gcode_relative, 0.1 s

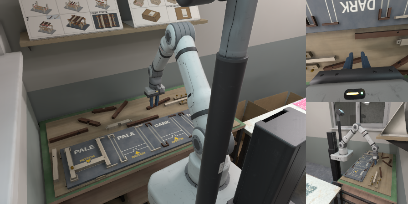R 631 -111 80, 10 0 -100, 6 100 1, 24. Base. Camera -311 446 751, 74 -43 -51, -51 -86 -1

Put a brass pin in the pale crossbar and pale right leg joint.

G91 G1 X8.6 Y-22.6 Z0.4
